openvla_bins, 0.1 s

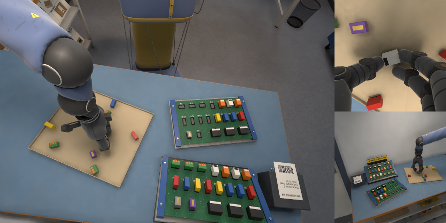R -228 87 627, -9 44 90, -31 -87 39, 17, tips 0 -21 177, 15 22 179, -15 14 177. Camera 657, 9 -43 -90

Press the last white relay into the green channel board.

128 128 128 128 128 128 1 128 130 127 128 126 127 128 126 127
